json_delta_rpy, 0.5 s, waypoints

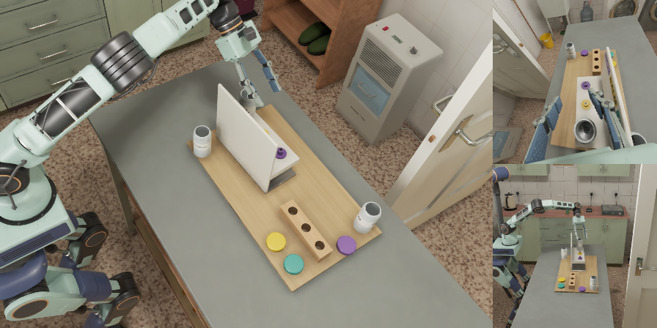R 675 -81 252, 20 -66 -73, -96 -29 0, 63. Base. Camera 110 -702 1142, 36 42 -83, 83 -55 8

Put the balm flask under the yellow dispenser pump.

{"arm": {"position": {"x": 41.2, "y": -187.5, "z": -42.2}, "rotation": {"roll": -2.3, "pitch": -0.7, "yaw": 17.8}}}
